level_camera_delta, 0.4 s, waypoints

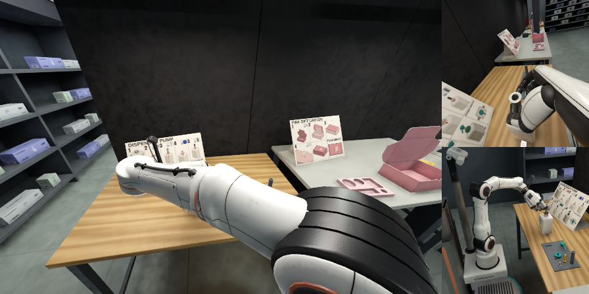R -108 412 516, -8 70 71, 99 0 11, 8, tips 25 45 154, 25 86 156, 9 64 90, -15 60 80, -31 60 72. Base. Camera 1374, 0 48 88, 100 0 0

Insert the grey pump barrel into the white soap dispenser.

R500542500499500500492t501506498i500495498m500500500r500500500l501500500 B500500500
